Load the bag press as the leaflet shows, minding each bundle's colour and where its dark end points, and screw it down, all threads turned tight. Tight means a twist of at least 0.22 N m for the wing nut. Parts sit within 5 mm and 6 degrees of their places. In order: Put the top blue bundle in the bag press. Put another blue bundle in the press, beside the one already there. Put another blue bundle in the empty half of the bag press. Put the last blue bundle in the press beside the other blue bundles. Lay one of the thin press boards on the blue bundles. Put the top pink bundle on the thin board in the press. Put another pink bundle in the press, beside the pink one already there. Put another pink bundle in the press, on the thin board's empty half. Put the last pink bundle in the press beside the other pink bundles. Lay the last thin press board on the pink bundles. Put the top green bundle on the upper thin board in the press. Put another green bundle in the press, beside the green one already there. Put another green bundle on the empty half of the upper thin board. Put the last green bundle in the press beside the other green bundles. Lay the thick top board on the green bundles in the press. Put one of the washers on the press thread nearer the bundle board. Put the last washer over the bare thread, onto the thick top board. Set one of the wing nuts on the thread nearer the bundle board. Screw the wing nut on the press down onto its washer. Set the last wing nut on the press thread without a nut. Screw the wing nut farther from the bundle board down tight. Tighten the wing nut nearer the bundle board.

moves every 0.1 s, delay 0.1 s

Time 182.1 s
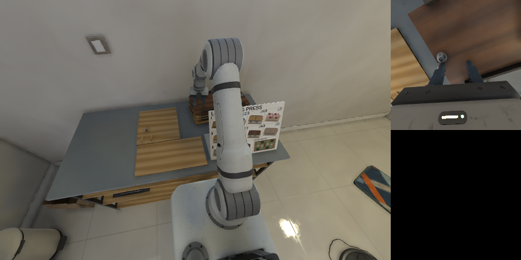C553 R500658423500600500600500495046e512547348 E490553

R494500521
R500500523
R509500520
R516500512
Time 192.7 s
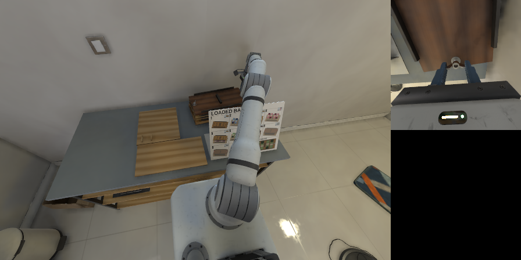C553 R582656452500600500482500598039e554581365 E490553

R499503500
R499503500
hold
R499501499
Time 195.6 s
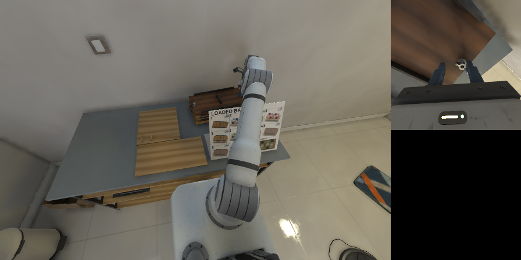C553 R581658448500600500558500581047e554573362 E490553

R495499481
R485499487
R480499494499499500500
R479500504
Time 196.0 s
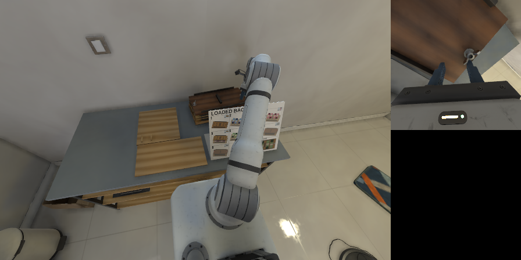C553 R579657442500600500558500581047e551566359 E490553

R481501511
R487501516
R494500519
R505500518500499501500
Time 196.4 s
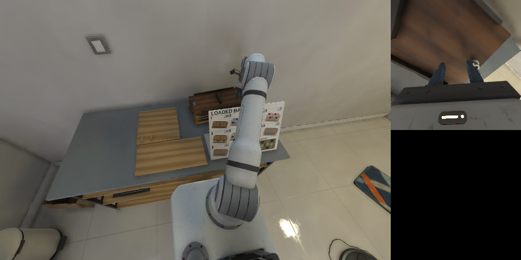C553 R573658445501600500558500582047e549568361 E490553

R513500515
R518500507501499500500
R521501497
R520500488
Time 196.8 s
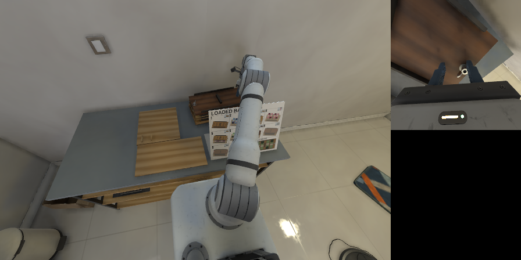C553 R577658450500600500557500582046e552576364 E490553

R518500483
R507499480500500500500
R495499480
R486499486
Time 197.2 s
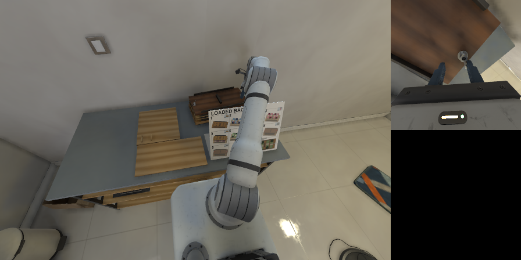C553 R582658445500600500556500583047e554571361 E490553

R481500493
R479500503500499500500
R480500510
R486500516
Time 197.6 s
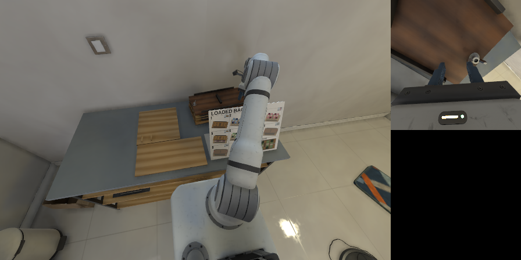C553 R576658442500600500556499583047e551566359 E490553

R494500519
R505500518
R512500515500499500500
R518500507
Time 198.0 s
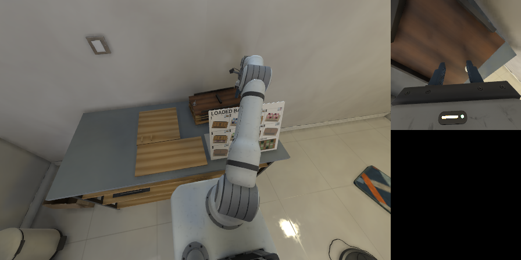C553 R574658449500600500556500583046e550575364 E490553

R521501498
R521500488
R518500484500500500500
R509500481
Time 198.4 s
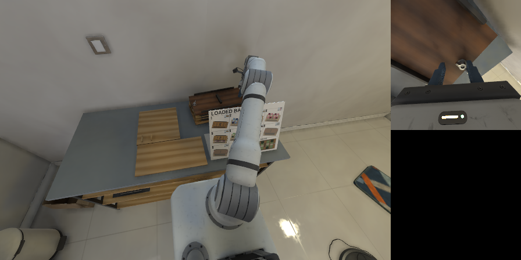C553 R580658449500600500555500584047e553575363 E490553

R496500481
R487499485
R482499491500499500500
R479499501
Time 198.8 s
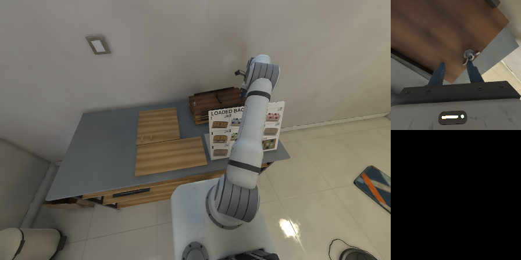C553 R579658442500600500555500584047e552566359 E490553

R480500509
R485500515
R492500519
R503500520
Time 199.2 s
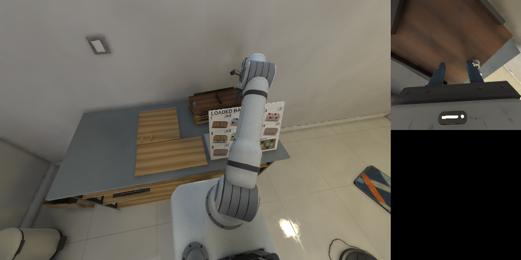C553 R573658446500600500554500584047e549570362 E490553

R512501516500499500500
R518501507
R521501498
R521500489
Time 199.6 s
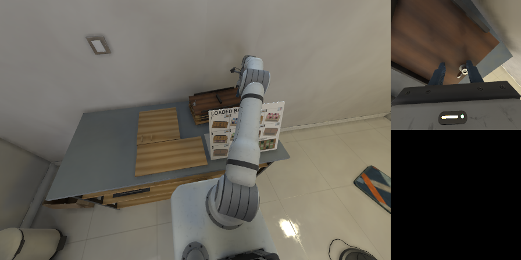C553 R577658450500600500553500584046e552576364 E490553

R519500484500500500500
R509499481
R497499481500499500500
R487499486
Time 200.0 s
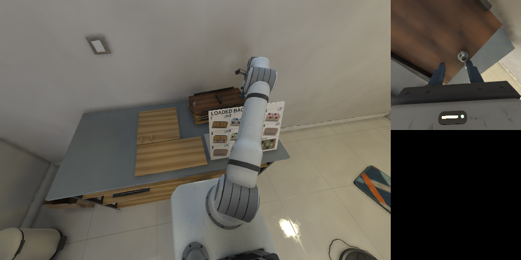C553 R582658444500600500553500585047e554569360 E490553

R482500491
R479500500
R479500508
R484500515
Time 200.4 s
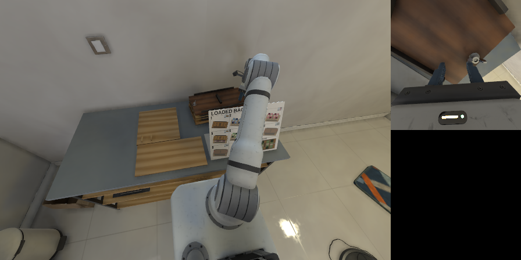C553 R577658442500600500553500585047e551566359 E490553

R492500519500499500500
R503500519
R511500516
R517500508
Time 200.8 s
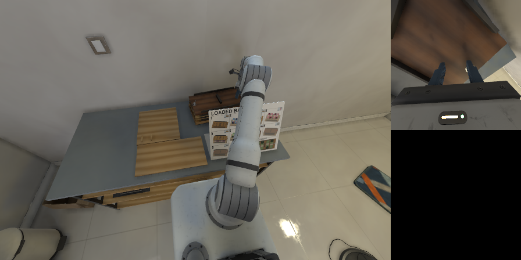C553 R574658448500600499552500585046e550572363 E490553

R521500499
R521500490500499500500
R519500485
R510500481
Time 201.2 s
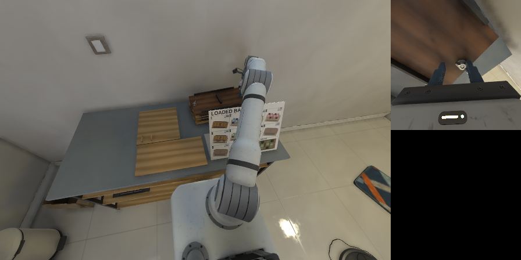C553 R581659448500600500551500586047e554575362 E490553

R498500480
R488499485
R482500491
R479500500500499500500
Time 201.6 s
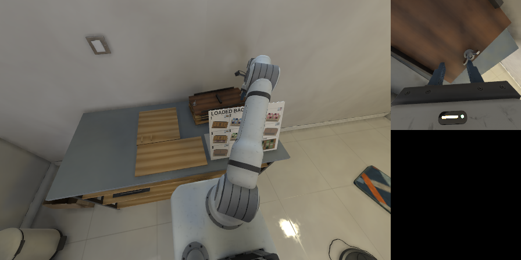C553 R580659442500600500551500586047e552567359 E490553

R479500507
R484499514
R491500518
R502500519
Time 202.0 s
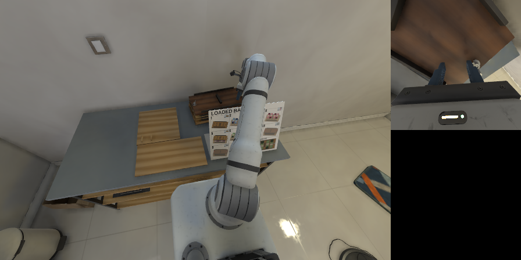C553 R574659444501600500551500586047e550568361 E490553

R510501516
R517500509
R520500503501499500500
R519500502
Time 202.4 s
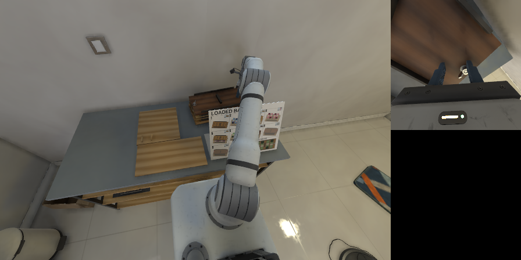C553 R577659450500600500551500586046e552577364 E490553

R515501506
R509502506
hold
R500499500
